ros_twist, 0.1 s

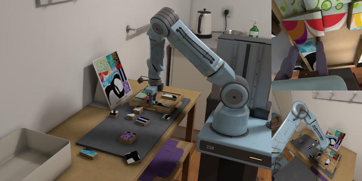R -97 -415 54, 0 -1 -100, -100 -1 0, 38. Camera 1424 166 757, -85 -38 -37, -42 91 3

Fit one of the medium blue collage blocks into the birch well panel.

twist: {linear: {x: -0.004, y: 0.001, z: 0.021}, angular: {x: 0.00, y: 0.00, z: 0.00}}
gripper: {position: 0.047}
